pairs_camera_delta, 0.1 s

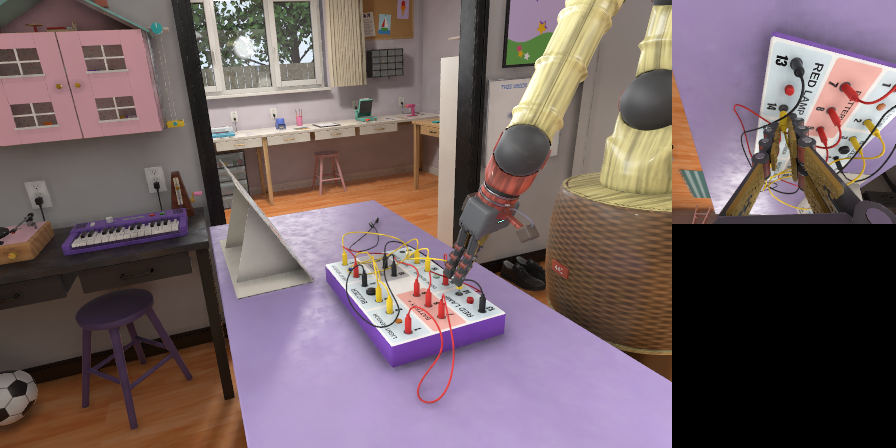R 248 96 841, -19 78 60, -81 22 -54, 10. Base. Camera 490, -6 -94 -34

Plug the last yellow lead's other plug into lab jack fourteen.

position x=+0 y=+4 z=+2 rotation rx=+0.0 ry=+0.0 rz=+0.1 grip=-5 | base forward=+0 left=+0 turn_left=+0.0
